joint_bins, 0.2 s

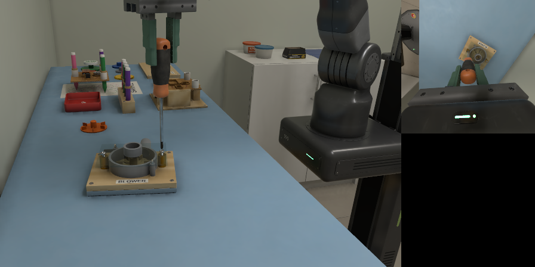R joints -26 33 65 -1 82 92, 576 180 1053, 0 -1 -100, 91 42 0, 31. Torso joints 409. Base. Camera 682 799 1172, -26 -89 -38, -96 27 3

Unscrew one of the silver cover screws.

128 129 130 128 125 152 50 128 128 128 128
